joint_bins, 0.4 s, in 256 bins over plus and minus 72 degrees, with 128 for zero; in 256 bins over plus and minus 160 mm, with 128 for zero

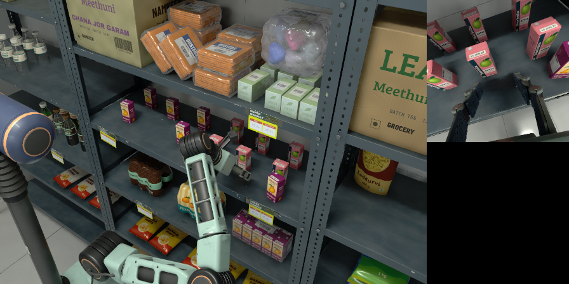R joints 87 78 138 119 97 -94 43, 461 -160 1187, 66 -4 -75, -6 -100 0, 70. Torso joints 318. Base. Camera -366 -681 2021, 65 48 -59, 59 -81 -1

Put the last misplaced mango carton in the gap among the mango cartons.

149 124 127 132 136 139 124 134 129 128 128 128
